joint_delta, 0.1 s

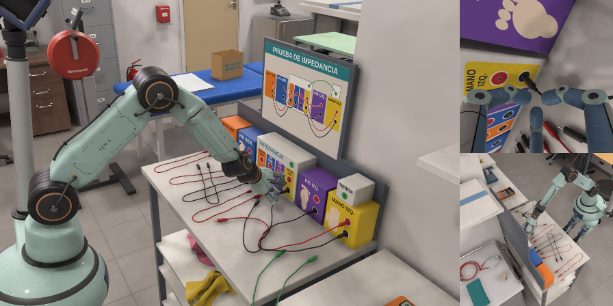R joints 7 35 102 -49 -17 -131, 661 -32 915, 72 12 -68, -69 10 -72, 16, tips 0 -16 133, 14 8 132, -14 8 132. Torso joints 258. Camera -59 -963 1677, 44 77 -47, 87 -49 1

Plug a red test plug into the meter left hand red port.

R503481527506494491501t500500500i501500501m500500500
